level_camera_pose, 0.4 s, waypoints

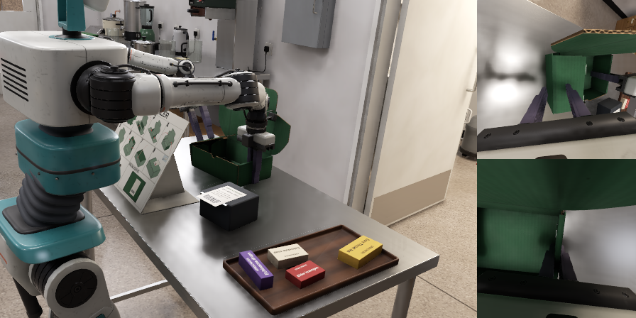R 86 558 1351, 3 100 4, 65 1 -76, 10. L -87 484 1528, 35 86 -38, 68 -51 -53, 46. Base. Camera 573, 2 34 94, 100 -7 0
R522639588503600504565501424010 L478621632535586462568449447046 B500500500

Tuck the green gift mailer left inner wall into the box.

R522643587504600504565501424000 L484624628529590469565458437046
